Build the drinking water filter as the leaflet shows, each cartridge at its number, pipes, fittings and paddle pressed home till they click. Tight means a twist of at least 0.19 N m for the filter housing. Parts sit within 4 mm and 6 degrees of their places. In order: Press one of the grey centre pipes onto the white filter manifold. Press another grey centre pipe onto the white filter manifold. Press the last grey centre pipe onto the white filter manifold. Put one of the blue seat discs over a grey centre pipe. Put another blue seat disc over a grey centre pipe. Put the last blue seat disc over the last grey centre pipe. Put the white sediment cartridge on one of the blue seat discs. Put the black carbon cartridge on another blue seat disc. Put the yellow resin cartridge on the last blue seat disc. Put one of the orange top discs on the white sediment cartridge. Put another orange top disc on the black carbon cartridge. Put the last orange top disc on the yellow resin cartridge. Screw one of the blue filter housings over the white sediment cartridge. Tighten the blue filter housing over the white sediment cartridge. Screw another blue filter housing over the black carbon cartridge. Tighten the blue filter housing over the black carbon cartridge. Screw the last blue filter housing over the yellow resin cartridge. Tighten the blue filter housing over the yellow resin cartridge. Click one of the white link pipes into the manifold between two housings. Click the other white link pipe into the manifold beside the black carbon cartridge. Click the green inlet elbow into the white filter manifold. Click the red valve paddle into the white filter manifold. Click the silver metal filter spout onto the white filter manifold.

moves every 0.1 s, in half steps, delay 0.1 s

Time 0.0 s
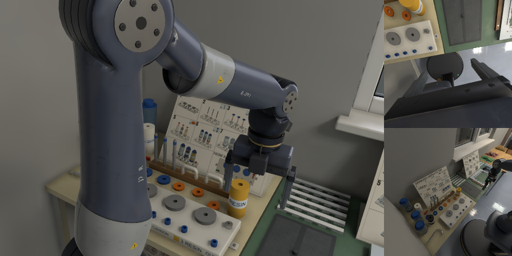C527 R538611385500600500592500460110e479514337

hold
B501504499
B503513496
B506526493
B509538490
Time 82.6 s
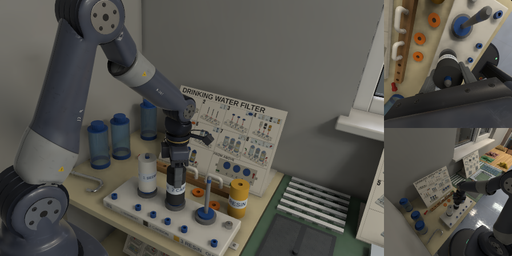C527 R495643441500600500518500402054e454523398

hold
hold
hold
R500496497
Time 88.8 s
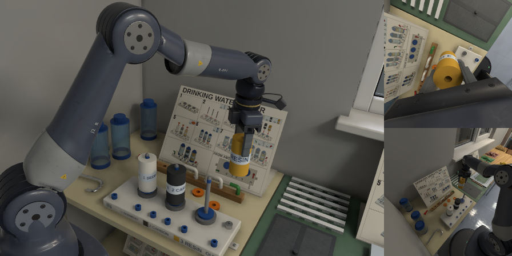C527 R537613439500600500518500402054e468529396

R409484447
R432506460
R463514476
R485512490
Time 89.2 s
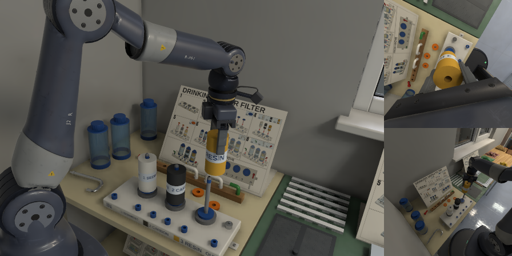C527 R519608428500600500518500402054e451519386

R495504496
hold
hold
R500508497502500501500
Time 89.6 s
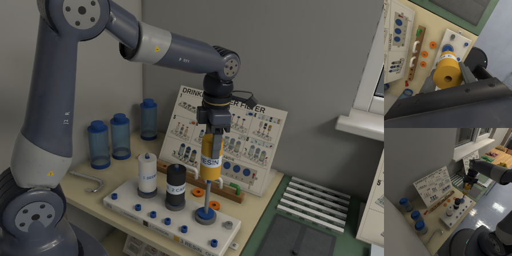C527 R517609427500600500518500402054e451519385

R500522497500500503500
R500538497
R500552500
R500566500
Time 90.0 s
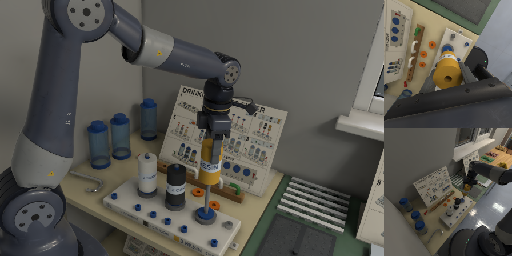C527 R517614427499600500518500402054e453520386

R500574500
R498576499
R498574499
R498564499
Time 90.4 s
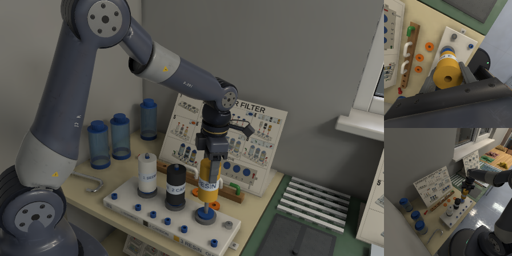C527 R517632427499600500518500402054e461524392

R498550499
R500532500
R500518500
R498506499
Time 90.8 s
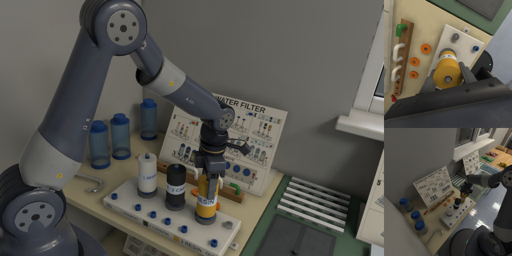C527 R518643427499600500518500402054e465527394

hold
hold
R498500499502500501520
hold
